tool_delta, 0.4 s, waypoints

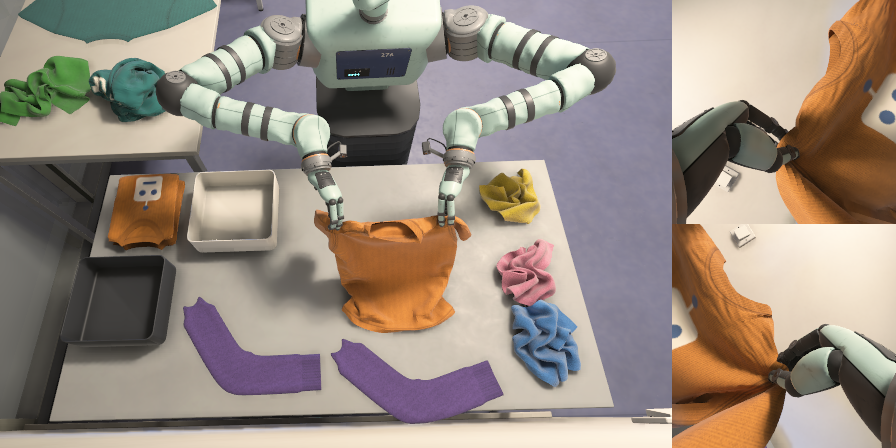R -30 799 374, 2 81 -59, 36 -55 -75, 0, tips 15 37 103, 19 49 106, 5 44 104. L 209 799 381, 2 81 -59, 32 55 77, 0, tips 14 -37 103, 17 -49 106, 2 -42 103. Base. Camera 1797, -3 91 42, 100 3 0

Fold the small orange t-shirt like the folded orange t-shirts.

R500501500500500500500t503530481i498474486m499492496 L500500501500500500500t503469480i499527486m502508495 B500500500
